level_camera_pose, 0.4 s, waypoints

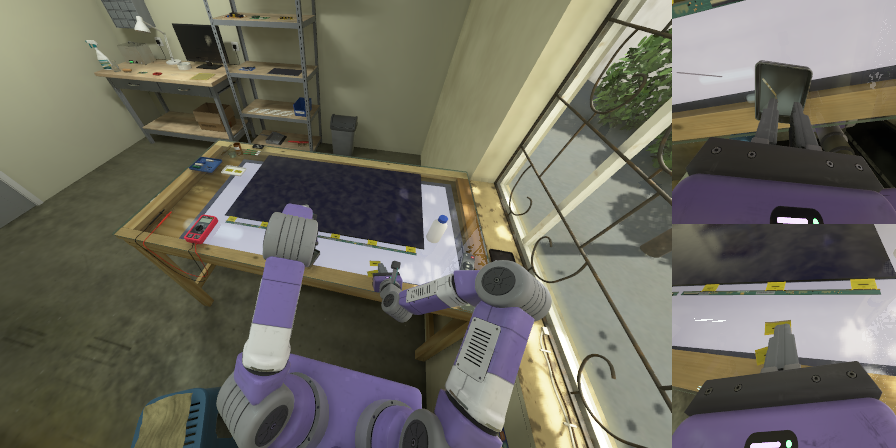R 176 776 441, -3 50 87, 100 0 4, 0. L -118 761 495, 0 100 0, 85 0 -53, 20. Camera 809, 0 76 65, 100 0 0
R544694360497550587600500504000 L471690374500600500585500447020

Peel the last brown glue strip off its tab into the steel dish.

L502688373500600500550500414020
